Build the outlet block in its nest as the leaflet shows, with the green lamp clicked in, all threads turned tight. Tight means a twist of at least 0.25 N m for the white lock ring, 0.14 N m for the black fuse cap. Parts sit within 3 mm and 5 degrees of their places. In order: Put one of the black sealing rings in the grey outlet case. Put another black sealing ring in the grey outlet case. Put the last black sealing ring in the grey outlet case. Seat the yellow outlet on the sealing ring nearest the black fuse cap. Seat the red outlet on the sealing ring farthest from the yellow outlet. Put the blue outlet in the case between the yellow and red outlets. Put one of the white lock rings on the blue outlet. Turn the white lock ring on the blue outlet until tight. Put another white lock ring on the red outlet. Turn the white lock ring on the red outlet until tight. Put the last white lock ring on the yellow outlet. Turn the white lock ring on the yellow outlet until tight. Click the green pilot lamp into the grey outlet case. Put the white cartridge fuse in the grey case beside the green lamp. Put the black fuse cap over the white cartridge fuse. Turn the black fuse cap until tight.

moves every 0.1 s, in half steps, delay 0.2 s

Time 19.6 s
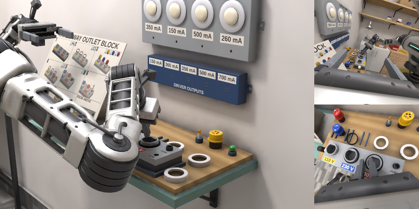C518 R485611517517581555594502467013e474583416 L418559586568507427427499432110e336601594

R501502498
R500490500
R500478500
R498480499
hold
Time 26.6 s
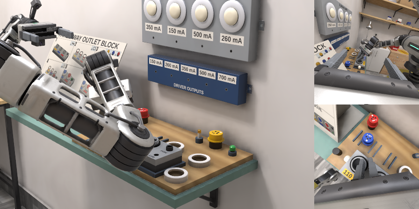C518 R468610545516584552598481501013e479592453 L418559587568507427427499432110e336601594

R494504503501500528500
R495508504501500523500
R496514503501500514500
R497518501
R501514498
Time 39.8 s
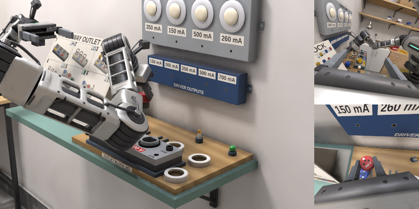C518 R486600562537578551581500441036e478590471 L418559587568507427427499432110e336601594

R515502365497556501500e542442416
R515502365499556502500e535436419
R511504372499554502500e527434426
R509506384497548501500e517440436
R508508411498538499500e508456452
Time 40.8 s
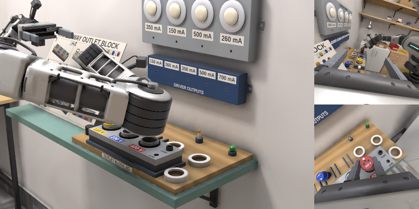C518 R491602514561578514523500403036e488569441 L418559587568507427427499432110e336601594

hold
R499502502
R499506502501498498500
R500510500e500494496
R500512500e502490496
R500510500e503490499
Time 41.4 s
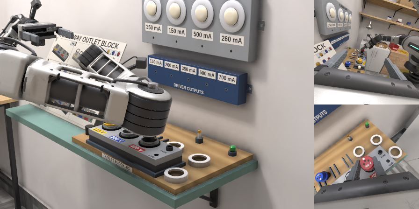C518 R491603514561578515524500403036e488569441 L418559587568507427427499432110e336601594

R500510500e502496496
R500510500e500502496
R500512500e499504497
R500500500
hold
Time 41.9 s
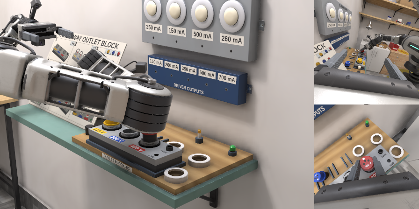C518 R491605514562577515524500403036e489568441 L418558586568507427427499432110e336601594

hold
hold
R500500500
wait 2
R500498500
hold
R500502500
R500506500
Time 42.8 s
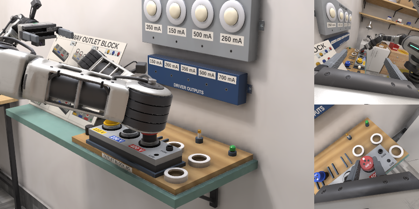C518 R491605514561577515524500403036e489568441 L418559586568507427427499432110e336601594

R500510500
R500512500
R500510500
R500510500
R500510500
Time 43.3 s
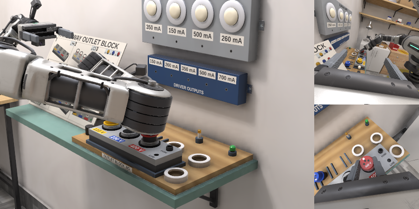C518 R491607513561577515524500403036e488569440 L418559586568507427427499432110e336601594

R500510500
R500510500
R500510500
R500506500
R500502500
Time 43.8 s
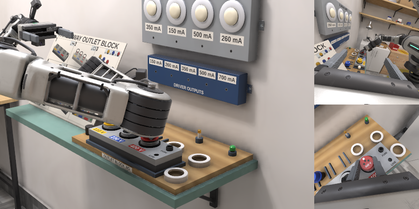C518 R491610514561577515524500403036e488570440 L418559586568507427427499432110e336601594

hold
hold
R500502500499500502513
hold
hold
hold
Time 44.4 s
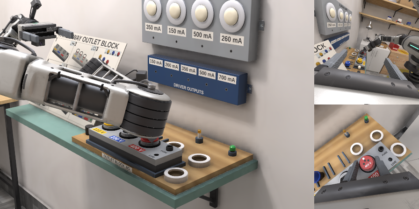C518 R491610514561578515524500403049e488570440 L418559587568507427427499432110e336601594

R500492500
R499478502
R497466510
R491460529499498502500e511474538
R485468556500494504500e514456562
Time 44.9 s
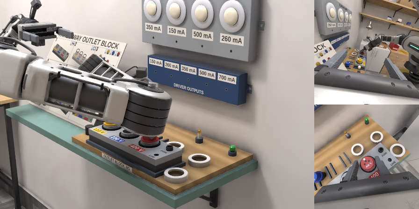C518 R490606514561578515524500403049e489569442 L418559586568507427427499432110e336601594

R475484587499490506500e511464584
R469498606498488508500e500482605
R465502618498486508500
R465502622498486508500
R465502622497486510500
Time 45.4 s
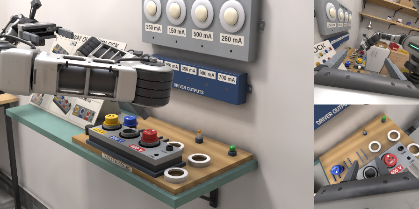C518 R485602535556581518532500405049e490562459 L418559586568507427427499432110e336601594

R467508614498486508500
R473520595499488506500
R481526565500492504500
R492526532501496503500
R499520511
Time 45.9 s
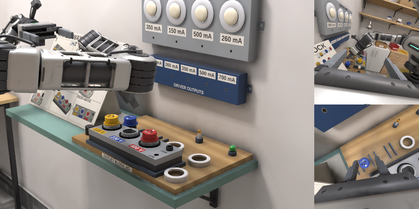C518 R476605564547586521542499409049e483562486 L418559587568507427427499432110e336601594

R499510502500498500500
R500504500
hold
hold
hold
R501512498
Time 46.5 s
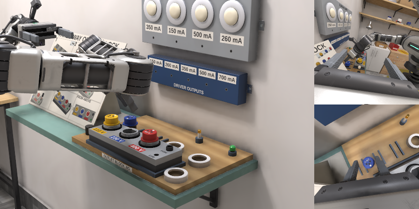C518 R475609566546586522544500410049e480564489 L418559587568507427427499432110e336601594

R501524498
R501538498
R500544500
R500538500
R500522500
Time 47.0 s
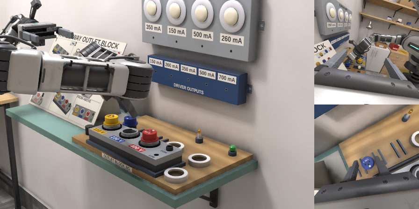C518 R476615566546586522544500410049e480567488 L418559586568507427427499432110e336601594

hold
R500502500
hold
hold
R500500500500500500476
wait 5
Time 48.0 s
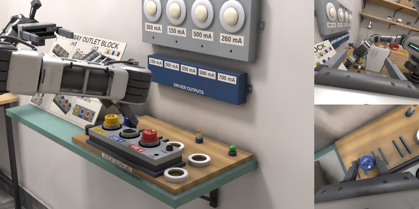C518 R476619566546586522544500410049e480570488 L418559586568507427427499432110e336601594

hold
hold
R500496500
R500484500
R500466500502498501500
R500444496500488500500
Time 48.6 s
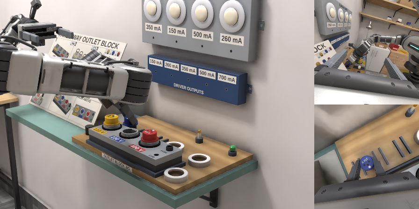C518 R476618566546586522544500410036e480569488 L418559587568507427427499432110e336601594

R500428491500474500500
R499432486500454500500
R500444479500436500500
R499460472500418500500
R498474467500404500500e530482396
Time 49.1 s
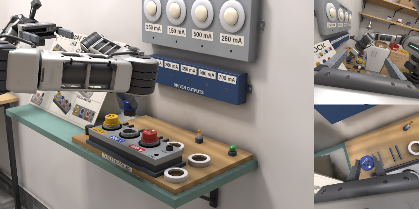C518 R475603564539586534566500425036e486561478 L418559587568507427427499432110e336601594

R496486466500402500500e521486404
R494494465500406500500e512488420
R493500462500408500500
R496500461500410500500 L500498500
R494500460500408500500
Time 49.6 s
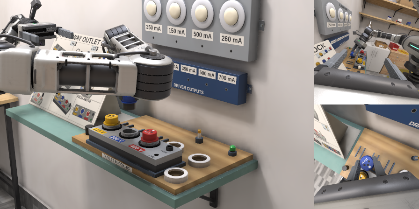C518 R474598556504586551600500492036e491558458 L418559586568507427427499432110e336601594

R494500458500404500500
R495502451500402500500
R497502448500398500500
R498500446500396500500e499494538
R499504447500398500500e499488543
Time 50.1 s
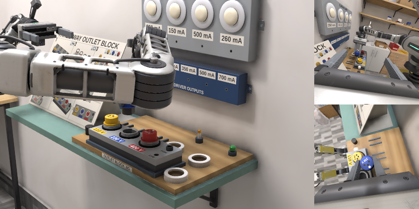C518 R473598544463586536570500571036e491560452 L418558586568507427427499432110e336601594

R505508450501406498500e497492542
R504512459501426498500e497498530
R505516471500446500500
R502518483500468500500
R501518494500486500500
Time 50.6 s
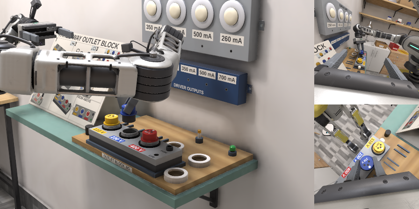C518 R474599530449586496492499600036e490559462 L418558587568507427427499432110e336601594

R501512498499496497500
hold
R500500500500500500500
hold
hold
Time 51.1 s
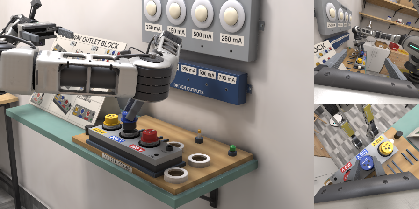C518 R474603528450586488476500597036e490560464 L418558586568507427427499432110e336601594

hold
R500504500
R500508500
R500512500
R499510502
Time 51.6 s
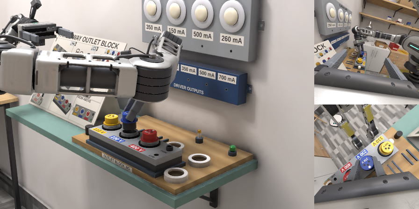C518 R474603528450586488476500597036e490560464 L418558586568507427427499432110e336601594

R499510502
R500510500
R500510500
R500512500
R500510500
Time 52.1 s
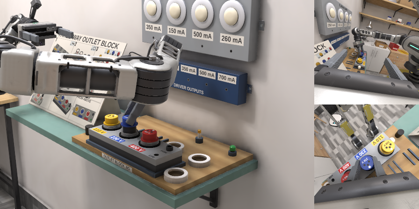C518 R474606528450586488476500597036e490562464 L418558586568507427427499432110e336601594

R500510500
R500510500
R500510500
R500510500
R500508500
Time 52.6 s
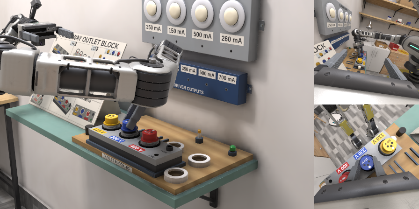C518 R474609528450586488476500597036e490563464 L418558586568507427427499432110e336601594

R500504500
hold
hold
R500502500500500500533
hold
hold
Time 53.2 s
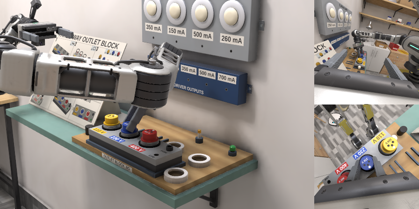C518 R474611528450586488476500597037e490564464 L418558586568507427427499432110e336601594

hold
R500496500
R500484500
R503470499500504500500
R508462498500518500500
R516464493500534500500
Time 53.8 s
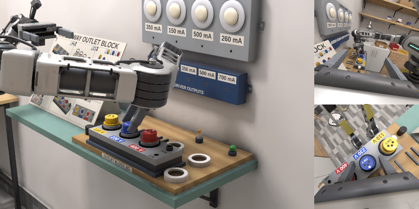C518 R474609528450586488477500597069e490562463 L418558586568507427427499432110e336601594

R526478489499552502500
R536490488501570503500
R547498485501588503500
R555498482501598503500
R559500480501602503500e485486398
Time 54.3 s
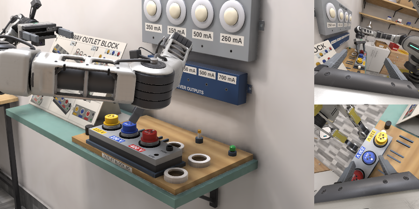C518 R480602526449585508515500599069e491561452 L418558587568507427427499432110e336601594

R563500477501602503500e480482404
R564500476502602501500
R565500474502602501500
R566500472504604502500
R566500470504604500500
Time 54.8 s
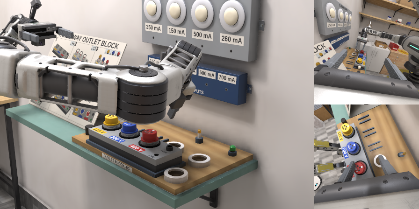C518 R496602521476584548589500546069e486558426 L418558586568507427427499432110e336601594

R566504468503602499500
R564508467503598499500
R557516467503588499500
R548526471503572499500
R534540480501552498500
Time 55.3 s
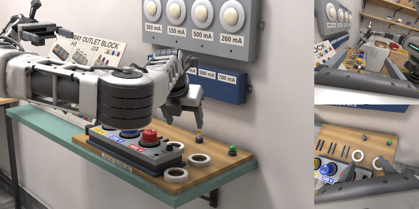C518 R515603511530582548585500447069e481557415 L418558586568507427427499432110e336601594

R521548486500534500500
R508538493500518500500
R502524496
R501512498
hold
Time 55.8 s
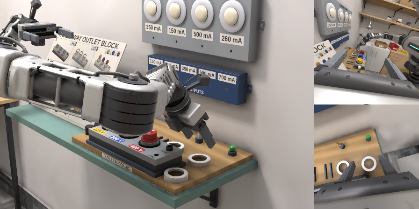C518 R522613507545582535561500421069e482561418 L418558586568507427427499432110e336601594

hold
R499502502
R499512502
R500524500
R498538499
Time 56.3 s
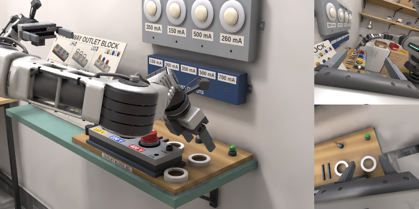C518 R522614507546582535561500421069e482561418 L418558586568507427427499432110e336601594

R498546499e502506505
R500538500
R502522501
R500510500
hold
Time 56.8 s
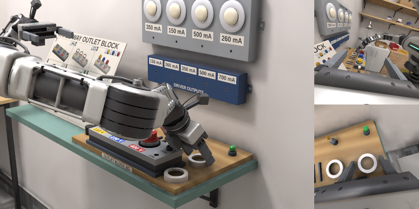C518 R522624507545582535561500421069e483563419 L418558586568507427427499432110e336601594

hold
R500500500500500500476
hold
hold
hold
R500490500
